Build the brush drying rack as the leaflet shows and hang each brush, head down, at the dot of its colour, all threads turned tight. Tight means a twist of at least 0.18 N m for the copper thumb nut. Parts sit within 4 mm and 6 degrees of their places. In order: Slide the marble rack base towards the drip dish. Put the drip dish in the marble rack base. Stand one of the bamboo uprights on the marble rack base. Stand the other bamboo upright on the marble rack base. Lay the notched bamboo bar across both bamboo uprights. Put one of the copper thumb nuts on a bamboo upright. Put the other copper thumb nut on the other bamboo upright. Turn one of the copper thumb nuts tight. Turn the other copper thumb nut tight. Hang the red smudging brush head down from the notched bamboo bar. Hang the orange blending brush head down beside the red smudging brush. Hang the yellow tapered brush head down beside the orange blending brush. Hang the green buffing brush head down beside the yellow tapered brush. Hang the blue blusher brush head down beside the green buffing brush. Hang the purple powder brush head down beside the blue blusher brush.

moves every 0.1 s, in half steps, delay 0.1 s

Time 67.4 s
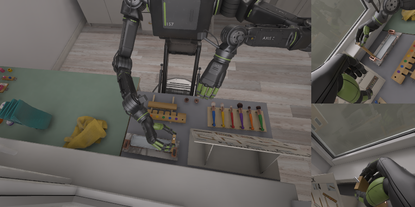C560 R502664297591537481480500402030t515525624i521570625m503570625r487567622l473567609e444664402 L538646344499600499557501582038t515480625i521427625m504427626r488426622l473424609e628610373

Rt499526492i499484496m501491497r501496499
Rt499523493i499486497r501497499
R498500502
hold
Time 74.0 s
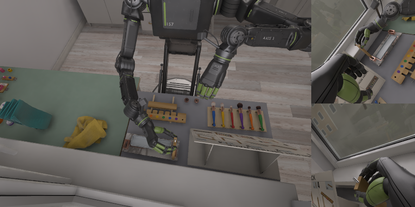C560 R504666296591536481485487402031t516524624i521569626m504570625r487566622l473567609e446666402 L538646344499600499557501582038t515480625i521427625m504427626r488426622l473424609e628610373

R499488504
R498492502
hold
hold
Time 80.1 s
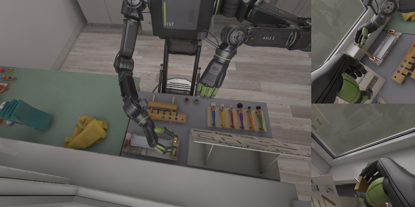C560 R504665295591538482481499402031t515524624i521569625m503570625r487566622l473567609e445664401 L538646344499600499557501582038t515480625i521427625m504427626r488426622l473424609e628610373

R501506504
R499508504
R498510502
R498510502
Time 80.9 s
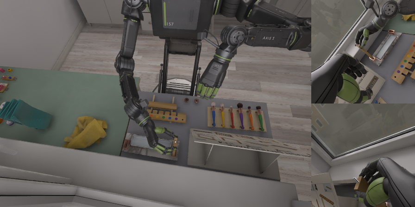C560 R504667296591538481480499402030t515524624i521569625m504570625r487566622l473567609e446665401 L538646344499600499557501582038t515480625i521427625m504427626r488426622l473424609e628610373

hold
hold
R499494504t501528491i499485496
R498492502t500524493i499487497m500492498
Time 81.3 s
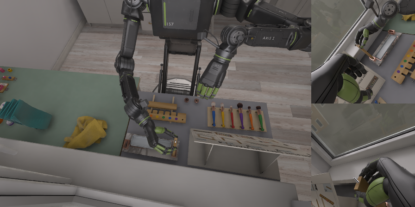C560 R504667296591538481480499402030t515524624i521569625m504570625r487566622l473567609e446665402 L538646344499600499557501582038t515480625i521427625m504427626r488426622l473424609e628610373

R498488502
R498486502m500492497
R498488502
R498490502
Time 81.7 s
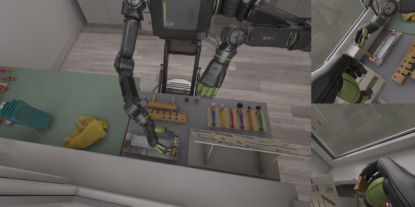C560 R504665296591538481480499402031t515524624i521569625m504570625r487566622l473567609e445664401 L538646344499600499557501582038t515480625i521427625m504427626r488426622l473424609e628610373

hold
hold
hold
R501500504
R499502504498500500500
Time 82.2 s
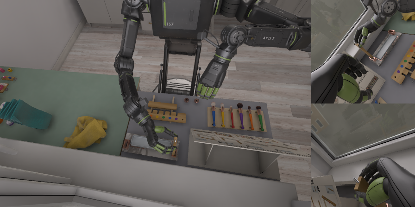C560 R504664296591538481480499402031t515524624i521569625m504570625r487566622l473567609e445664401 L538646344499600499557501582038t515480625i521427625m504427626r488426622l473424609e628610373

R499506504496500499500
R498508502
R500508502
R498508502
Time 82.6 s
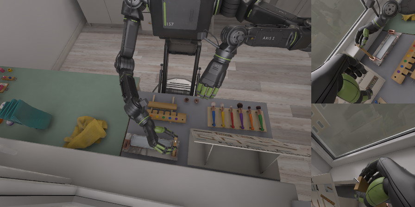C560 R504666296591537481480497402031t515524624i521569625m504570625r487566622l473567609e446665402 L538646344499600499557501582038t515480625i521427625m504427626r488426622l473424609e628610373

R499510504
R499510504t500526492i500485496
R498498502500500500500t501531489i500483495m501491497
Rt501533488i499482494m500490497r501495498
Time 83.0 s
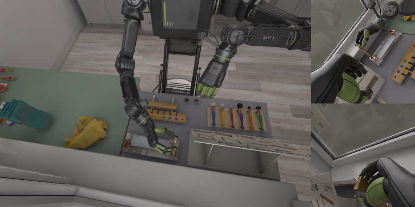C560 R504667296591537481480497402030t516524624i522569625m504570625r487566622l473567609e446666402 L538646344499600499557501582038t515480625i521427625m504427626r488426622l473424609e628610373

hold
hold
Rt500533488
hold
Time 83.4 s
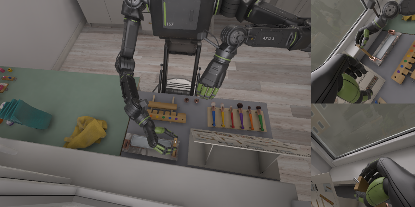C560 R504667296591537481480497402030t516524624i521569625m503570625r488566622l473567609e446666402 L538646344499600499557501582038t515480625i521427625m504427626r488426622l473424609e628610373

Rt501534487i500481494
R498496502t500529490i500484495m501492497r500496499
R498492502t499524493i500487497m501493498r500497499
R500488502
R500484502
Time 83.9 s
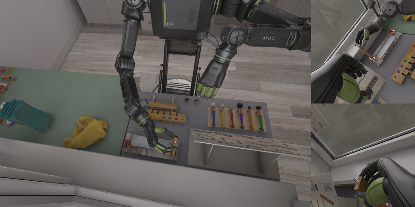C560 R504666296591537481480497402031t515524624i521569625m504570625r488566622l473567609e446665402 L538646344499600499557501582038t515480625i521427625m504427626r488426622l473424609e628610373

R499486504
R498488502
R498492502
hold
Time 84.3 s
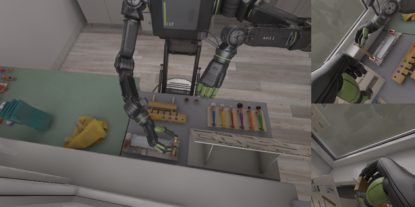C560 R504664296591537481480497402031t514524624i521569625m504570625r488567622l473567609e446665402 L538646344499600499557501582038t515480625i521427625m504427626r488426622l473424609e628610373

hold
Rt501525493m500492497
R499500504500502500500
R499502504
R501506504500502500500
R500508502
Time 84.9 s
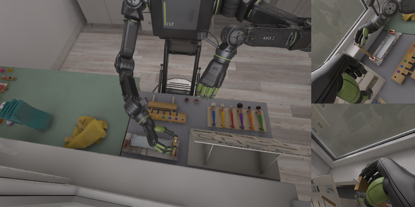C560 R504665296591537480479497402031t514524624i521569625m503570625r488566622l473567609e446665402 L538646344499600499557501582038t515480625i521427625m504427626r488426622l473424609e628610373

R498510502
R498508502
R499510504
R499514504t502528491i499485495m501491497
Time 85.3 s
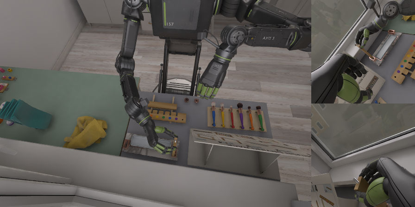C560 R504667296591537479479497402031t515524624i521569625m503570625r488566622l473567609e446666403 L538646344499600499557501582038t515480625i521427625m504427626r488426622l473424609e628610373

R498496502500500500500t502531489i499483495
R498496502502500502500t501533488i499482494m500490496r500496499
hold
hold
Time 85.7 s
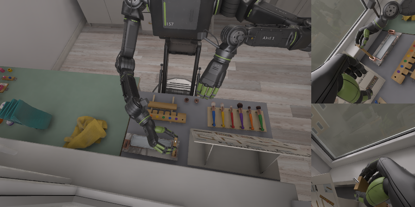C560 R504667296590537479479497402030t516524624i521569625m504570625r487566622l473567609e446666402 L538646344499600499557501582038t515480625i521427625m504427626r488426622l473424609e628610373

Rr501496499
hold
Rt501528490i500484495m501491497
R498494502t500524492i500486496m501492497r500497499
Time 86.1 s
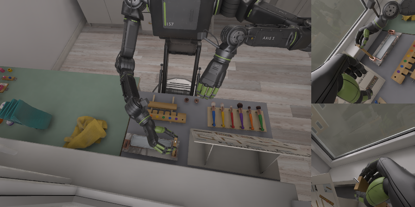C560 R504667296590537479479497402030t515524624i521569625m504570625r488566622l473567609e446666403 L538646344499600499557501582038t515480625i521427625m504427626r488426622l473424609e628610373

R498492502t500524493m501492498
R498488502
R499486504
R501486504
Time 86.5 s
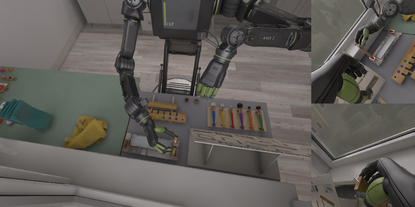C560 R504666296590538479479497402031t515524624i521569625m504570625r487566622l473567609e446666402 L538646344499600499557501582038t515480625i521427625m504427626r488426622l473424609e628610373

R500488502
hold
R498496502
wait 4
R498500502
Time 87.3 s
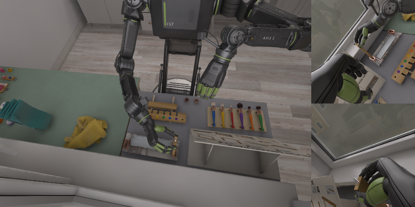C560 R504664296590537479479497402031t515524624i521569625m504570625r487566622l473567609e446665402 L538646344499600499557501582038t515480625i521427625m504427626r488426622l473424609e628610373

R498504502
R498506502498500502500
R499506504
R499508504
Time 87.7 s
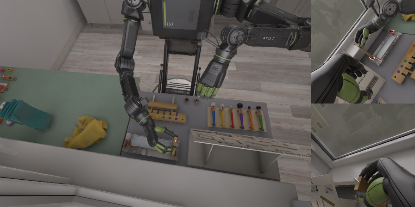C560 R504666296590538479479496402031t515524624i521569625m504570625r487566622l473567609e446666402 L538646344499600499557501582038t515480625i521427625m504427626r488426622l473424609e628610373

R498508502
R500508502
R499510504
R499514504t501528491i499485496m500491497
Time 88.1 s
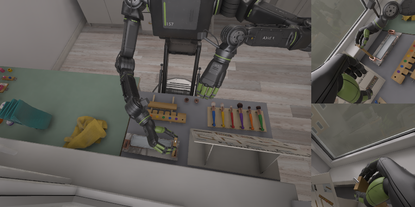C560 R504667296590538479479496402031t516524624i522569625m504570625r487566622l473567609e446666403 L538646344499600499557501582038t515480625i521427625m504427626r488426622l473424609e628610373

R498496502t501532489i499483495
hold
Rt501531489r501496499
Rm500490496
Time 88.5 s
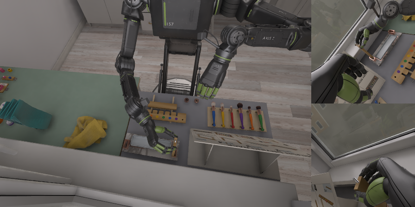C560 R504667296590538479479496402030t516524624i521569625m504570625r487566622l473567609e446666403 L538646344499600499557501582038t515480625i521427625m504427626r488426622l473424609e628610373

hold
hold
R499496504t501524492i499486496m500492497r500497499
R498492502
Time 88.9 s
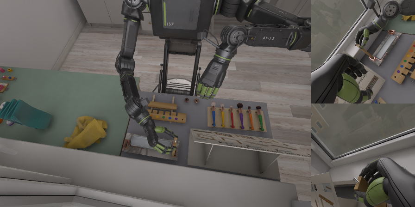C560 R504667296590538479479496402030t516524624i521569625m504570625r488566622l473567609e446666403 L538646344499600499557501582038t515480625i521427625m504427626r488426622l473424609e628610373

R498488502
R500486502r501498500
R498488502
R498490502
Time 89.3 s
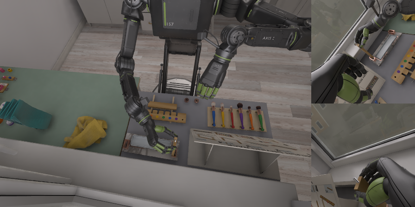C560 R504665296590538479479496402031t516524624i521569625m504570625r488566622l473567609e446666402 L538646344499600499557501582038t515480625i521427625m504427626r488426622l473424609e628610373

R498492502
hold
hold
hold
R498500502502500498500
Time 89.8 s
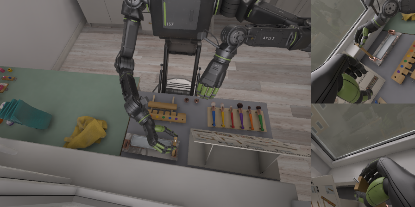C560 R504664296590538479479496402031t516524624i521569625m504570625r488566622l473567609e446665402 L538646344499600499557501582038t515480625i521427625m504427626r488426622l473424609e628610373

R500504502504498497500
R500506502504498497500
R500502502
R498500502502500500500
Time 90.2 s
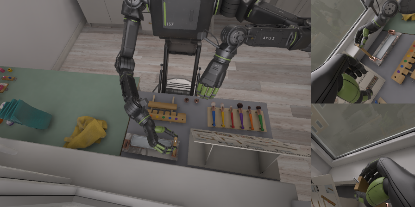C560 R504665296591537481480499402031t516524624i521569625m504570625r488566622l473567609e446665402 L538646344499600499557501582038t515480625i521427625m504427626r488426622l473424609e628610373

hold
hold
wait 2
R498498502
R497502505500502498500
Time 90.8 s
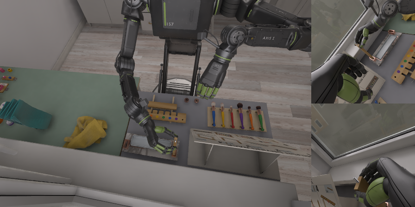C560 R504666296591538481480499402031t516524624i521569625m504570625r488566622l473567609e446665402 L538646344499600499557501582038t515480625i521427625m504427626r488426622l473424609e628610373

R497504505
R498506502
R498506502
R499508504
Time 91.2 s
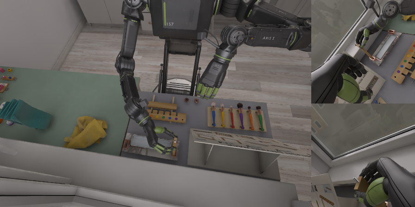C560 R504667296591537480479500402031t516524624i521569625m504570625r488566622l473567609e446666402 L538646344499600499557501582038t515480625i521427625m504427626r488426622l473424609e628610373

R499510504
R498508502
R500506502
R500508502
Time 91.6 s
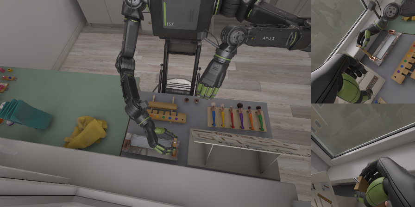C560 R504670296591537480479500402031t515524624i521569625m504570625r488566622l473567609e447666403 L538646344499600499557501582038t515480625i521427625m504427626r488426622l473424609e628610373

R498508502
R498506502
R498506502t500524493r499497499
R499508504
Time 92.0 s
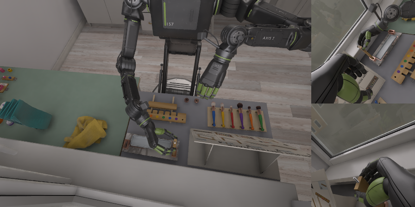C560 R503672296591537480479500402031t515524624i521569625m504570625r488566622l473567609e447667403 L538646344499600499557501582038t515480625i521427625m504427626r488426622l473424609e628610373

R499508504
R498506502
R498502502
R498500502
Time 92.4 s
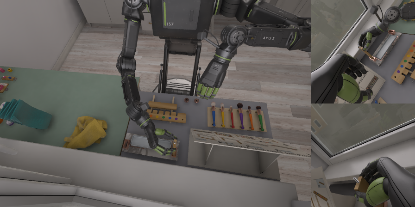C560 R503673296591537480479500402031t515524624i521569625m504570625r487566622l473567609e448667403 L538646344499600499557501582038t515480625i521427625m504427626r488426622l473424609e628610373

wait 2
R498496502t500519495i500490497m501494498r500498499
Rt500506499i500496499m500498499r500499500
Rt500499500i500501500m500501500r500501500l500501500
Rt500497500i500503500m500503500r500504500l500504500
Rt500495500i500505500m500505500r500506500l500506500
R500496502t500493500i500507500m500507500r500511500l500512500
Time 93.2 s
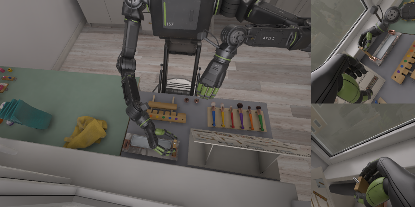C560 R503673296591537480479500402037t515521624i521573625m504573625r487569622l473570609e448667403 L538646344499600499557501582038t515480625i521427625m504427626r488426622l473424609e628610373

Rt500495500i500505500m500504500r500508500
Rt500498500i500502500l500506500
R497496505t500501500i500499500m500499500r501500500l500501500
R491494505r500499500l500499500
